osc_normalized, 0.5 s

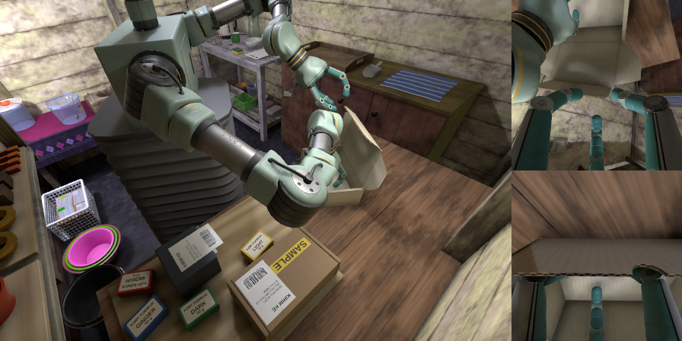R 473 -214 838, 13 -2 -99, 56 82 6, 49, tips 0 -34 145, 25 14 145, -30 17 147. L 514 -101 1082, 64 -34 -68, -12 84 -53, 48, tips 0 33 146, 28 -16 147, -28 -16 146. Base. Camera 203 -729 1435, 6 73 -68, 99 -15 -6

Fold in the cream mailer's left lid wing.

[-0.001, -0.002, 0.000, 0.000, 0.000, 0.000, 0.24, 0.000, 0.000, 0.000, 0.000, 0.000, 0.000, 0.000, 0.000, 0.000, -0.005, 0.160, -0.012, 0.098, 0.109, -0.146, 0.13, 0.000, 0.035, 0.000, 0.039, -0.022, 0.000, -0.032, -0.014, 0.001, 0.000, 0.000, 0.000]
